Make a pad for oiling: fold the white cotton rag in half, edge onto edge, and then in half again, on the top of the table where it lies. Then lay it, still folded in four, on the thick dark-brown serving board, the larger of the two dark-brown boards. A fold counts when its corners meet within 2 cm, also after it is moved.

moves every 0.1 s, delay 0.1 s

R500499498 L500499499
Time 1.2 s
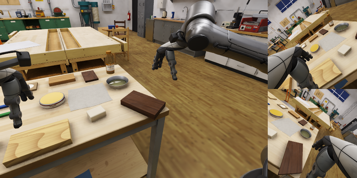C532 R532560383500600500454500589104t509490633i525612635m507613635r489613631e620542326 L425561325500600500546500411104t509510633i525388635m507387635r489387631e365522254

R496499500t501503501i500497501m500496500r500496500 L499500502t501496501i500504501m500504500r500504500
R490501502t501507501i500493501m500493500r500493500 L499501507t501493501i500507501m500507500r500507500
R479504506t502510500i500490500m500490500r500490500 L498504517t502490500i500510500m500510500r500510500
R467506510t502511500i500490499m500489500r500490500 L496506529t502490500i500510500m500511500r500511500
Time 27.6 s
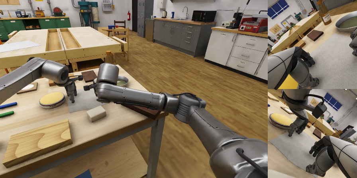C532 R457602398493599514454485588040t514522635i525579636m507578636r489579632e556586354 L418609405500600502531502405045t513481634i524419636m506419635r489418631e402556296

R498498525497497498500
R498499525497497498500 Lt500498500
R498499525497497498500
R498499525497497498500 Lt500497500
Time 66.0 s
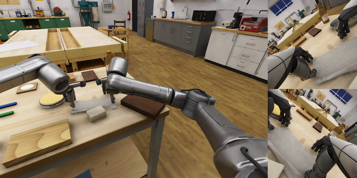C532 R468605401499600502452497588076t512509634i525601635m506601635r489601631e563582354 L426605383500600501539501408041t518454632i525394635m507399635r489399632e387548286

R500499496500501500500t500501500i500496501m500498500r500498500 L501499497500501500500t497516502i500503500m500502500r500501500
R501498493500502500500t501504500i500493501m500495500r500494500 L501498497500502500500i500507500m500505500r500504500
R502497491501503500500t501507500i500490500m500491500r500491500 L501497497501502500500i500510500m500509500r500508500
R502496490501504500500t502510500i500489500m500490500r500489500 L502497496501502500500t499509501i500511500m500510500r500510500
R502496489500505500500t502510500i500490500m500489500r500489500 L503497495501503500500t499504500i500511500m500511500r500511500
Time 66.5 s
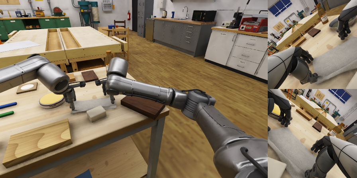C532 R468605399498600503454497589067t512512634i525594636m506596635r489596631e563583354 L426605383500600502537502407050t515468634i525401635m507404635r489403632e386547285

R502496488500505500500t501509500i500490500m500489500r500489500e498498501 L503497495500504500500t499504500i500511500m500511500r500511500
R502497488500505500500t501508500i500490500m500489500r500489500 L503497495500505500500t500501500i500511500m500511500r500511500
R502496489500504500500t500502500i500489500m500489500r500489500 L503496495501505501500t500501500i500511500m500511500r500511500
R501497489500504500500t500502500i500495500m500495500r500495500 L502497496501504500500t500499500i500511500m500511500r500511500
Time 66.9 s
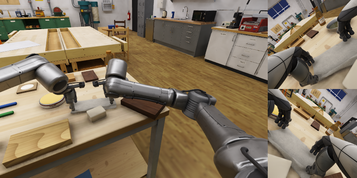C532 R469604394498600503462497592040t514524634i525580636m506580635r489580631e564583354 L428604381499600503530503405039t515473634i525417635m507419635r489419632e384547284

R502497489500504500500t500502500i500496500m500495500r500496500 L502497496501503500500t500498500i500510500m500505500r500506500
R502497490500504499500t500504499i500498499m500500499 L502498496500502500500i500504500m500504500r500504500
R501497493500503499500t500500499i500499500m500499500r500499500 L501498497500502500500t500501500m500501500
R500498496t500501500i500499500 L500498498t500497499i500501500m500502500
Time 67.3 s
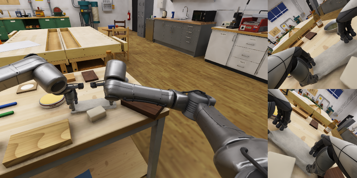C532 R470603391499600503467496594032t515526634i525575635m506575635r489575631e563583354 L429603380499600503526504404029t515472634i525427635m507427635r489427632e384547283

Rt500505499i500497499m500498500 Lt500499500i500501500
Rt501511498i499493498m500496499 Li500500501
Rt500500501i500501500m500499500 Lt500494499i500502499m500502499
R501499498t499496501 L501500499t500501500i500499500m500499500
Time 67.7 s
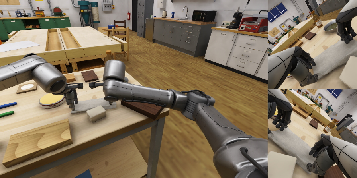C532 R470603390499600503468497595022t516533633i524570634m506573635r489575631e563583354 L429603380499600503525503403027t515471634i525427636m507429635r489428632e383547283

R502501495502501501500 L502502498502500500500t500500501i500501500m500499500
R503503492503501501500 L503504497503500501500t500502501
R504505492503501501500 L502506497503500501500
R504508493503501501500 L501508497i500501500
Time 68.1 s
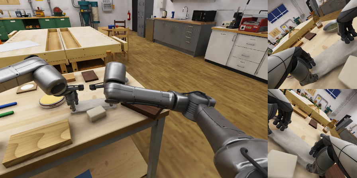C532 R471603389498600506469494595030t515528634i525574635m506574635r489575631e564584353 L430604380499600506525506403026t515470634i525428635m507428635r489428632e383547283

R502509495 L500508498
R500507498 L500506499
R499506499 L500504499
R500504499 L500503498
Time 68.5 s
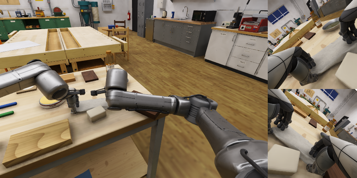C532 R472607387497600508469491595030t515527634i525574635m506574635r489575631e566587352 L430607380498600507525507404025t515470634i525428635m507428635r489428632e383549283

hold
L500500499
R500500499 Lt500501500
Lt500501500
Rt500500501i500499500m500499500r500499500 Lt500499500i500502500m500501500r500503500
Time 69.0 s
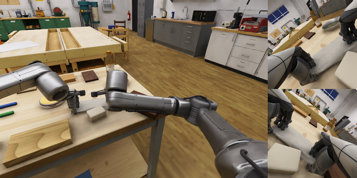C532 R472608387497600508469492595030t515528634i525574635m506574635r489575631e566588352 L430608380498600507525507404025t515470634i525428635m507428635r489428632e383550283

R500500498t501504500i500496500m500496500r500495500 L500500498t501495500i500505500m500504500r500506500
R500500497t501504500 L501500497
R500500496t501505500i500496500m500495500r500495500 L501500496t501495500i500505500m500505500r500506500
R501500497i500496500m500495500r500495500 L500500496t501496500i500505500m500505500r500506500
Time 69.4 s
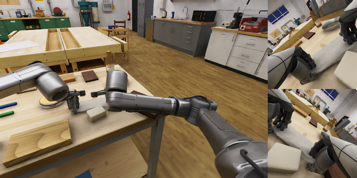C532 R472608387497600508469492595024t515531634i525571635m506570635r489570631e566588352 L430608379498600507525507403017t516466634i525433635m507432635r489434632e383550283

R501500497t500503500i500496500 L500500496t501496500i500505500r500506500
R501500496t501503500i500496500m500495500r500495500 L500499496t501497500i500505500m500505500r500506500
Rt501503500i500496500m500495500r500495500 L500499496t501497500i500506500m500505500r500506500
R500500496t500503500i500496500m500495500r500495500 L501499496t501497500i500506500m500505500r500506499
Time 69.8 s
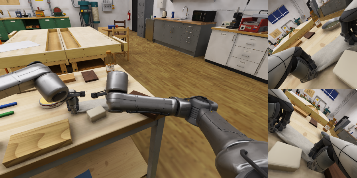C532 R473608386497600508469492595013t516536634i525565635m506564635r489564631e566588352 L430608378498600507525507404006t517461634i525440636m507438635r489442632e382549282

R500500496t500503500i500496500m500495500r500495500 L501499496t501496500i500506500m500505500r500506499
R501500496t500503500i500495500m500495500r500495500 Li500506499m500505500r500505500
R501499496t500503501i500495500m500495500r500495500 L500500498t501496500i500506498m500506499
Rt500503501i500495500m500495500r500495500 L500500498t501495500i500505499m500507499
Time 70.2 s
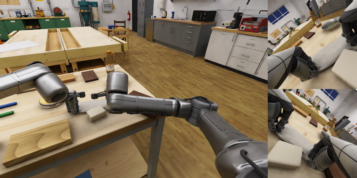C532 R473608384497600508469491595003t517540634i525560635m506558635r489558631e567589352 L431608377498600507525507404000t517459635i525446635m507442636r489448632e381549282

R500500498t501504500i500495500m500495500r500495500 Lt501494500m500507499
R500500498t501506500i500495500m500494500r500495500 Lt501495499i499501500m499503499
Ri500494499 Lt502487496i498506498m499505497
Rt501507499m500498499 Lt502480493i497510496m499508496
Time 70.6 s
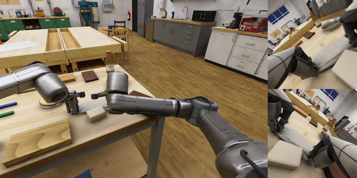C532 R473608384497600508469491595000t517541636i525556636m507554637r489552631e567589352 L431608377498600507525507404000t517458635i525447635m506444636r489449632e381549282

Rt501508498m500496498 Lt503478492i497511495
Rt502514495i498492497m500494497 Lt502479492
Rt502521492i497489495m499492496 Lt502479492
Rt502521492i496488495 Lt502479492
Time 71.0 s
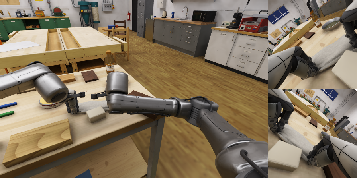C532 R473608384497600508469491595000t517543635i526555636m507554637r489551631e567589352 L431608377498600507525507404000t517457635i526447635m507444637r489449632e381549282

Rt502520492m499492496 Lt502479492
Rt502518493 Lt502479492
Rt501515494 Lt502479492
Rt501514494 Lt502479492
Rt501514494 Lt502479492
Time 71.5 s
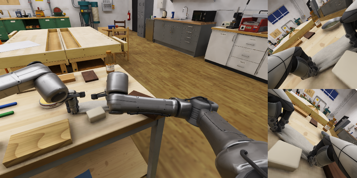C532 R473608384497600508469492595000t518549633i525556636m506549634r489551631e567589352 L431608377498600507525507404000t517457635i526447635m507444637r489449632e381549282

R500498499t501515494 L500499499t502479492
R500495500t501515494 L500497499t502479492
R499491501t501515494 L500492501t502479492
R499487502t501515494 L499487503t502479492
R499483504t501514494 L499483504t502480492e504498504
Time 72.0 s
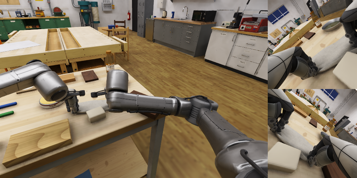C532 R473605385497600508469492595000t518549633i525556636m506548634r489551631e566587352 L430605377498600507525507404000t517457635i526447635m507444637r489449632e382548282

R498481506t501514494 L500481506t502480492
R498482506t501514494 L499483506t502480492
R498485506t501514494 L499485506t502481493
R499489504t500501500i499496498m500506501r500504500 L499489503t502481493
